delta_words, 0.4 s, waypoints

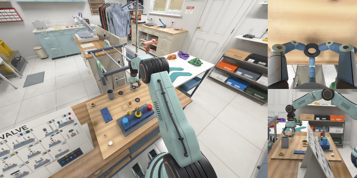R -1 597 636, 0 100 0, -100 0 -4, 39, tips 0 -29 132, 24 13 131, -24 13 131. Base. Camera 634, 0 70 72, 100 0 0

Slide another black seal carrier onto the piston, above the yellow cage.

R right 12 up 87 near 139 tipaway 0 close 15t500509496i486493492m514493492 B500500500
